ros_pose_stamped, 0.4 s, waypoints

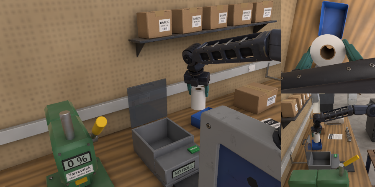R 246 885 1102, 30 17 -94, 50 -87 0, 71. Camera -429 153 1508, 40 84 -37, 88 -46 -8
pose: {position: {x: 0.2456, y: 0.8848, z: 1.1017}, orientation: {x: -0.951, y: -0.256, z: -0.167, w: 0.043}}
gripper: {position: 0.0709}

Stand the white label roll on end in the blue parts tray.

pose: {position: {x: 0.3478, y: 0.9081, z: 1.0399}, orientation: {x: -0.951, y: -0.256, z: -0.168, w: 0.044}}
gripper: {position: 0.0608}
